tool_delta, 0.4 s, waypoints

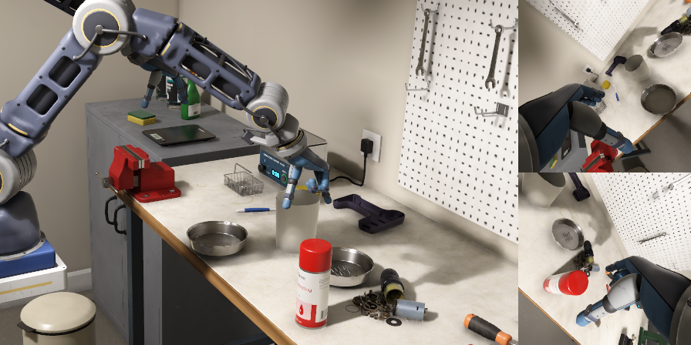R 118 566 1402, 3 98 -19, 84 8 53, 61, tips 13 -11 103, 13 89 104, 5 37 63, -8 34 56. L -199 472 1753, 0 100 0, -86 0 -51, 81, tips 13 10 103, 18 -89 104, 3 -89 105, -11 -90 102. Camera 836, 1 34 94, 100 -4 0

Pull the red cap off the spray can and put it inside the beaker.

R500523526493516503500t500500500i501500500m500500500r500500499 L500500500
